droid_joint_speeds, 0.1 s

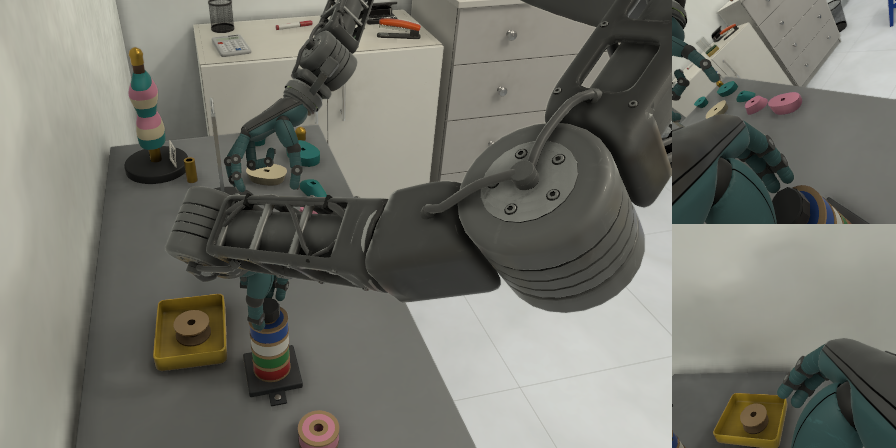R joints -7 63 -48 126 -16 -32 118, 364 -155 201, 16 63 -76, 97 -24 0, 68, tips 15 5 125, 24 88 125, 6 88 125, -10 40 66. L joints 52 29 -87 80 98 -60 -84, 415 47 134, 1 1 -100, 53 85 1, 46, tips 15 -17 124, 24 -77 125, 6 -77 125, -10 -40 66. Torso joints 577. Base. Camera 517 650 702, -26 -77 -58, -95 31 0

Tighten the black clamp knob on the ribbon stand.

[-0.02, 0.00, 0.00, 0.00, -0.02, 0.00, 0.01, 0.29, 0.000, 0.000, 0.000, 0.000, 0.000, 0.000, 0.000, 0.000, 0.000, 0.000, 0.000, 0.000, -0.13, 0.39, -0.10, 0.64, -1.00, 1.02, 2.09, 0.53, 0.000, 0.000, 0.000, 0.000, 0.000, 0.000, 0.000, 0.000, 0.000, 0.000, 0.000, 0.000, 0.002, 0.000, 0.000, 0.00]
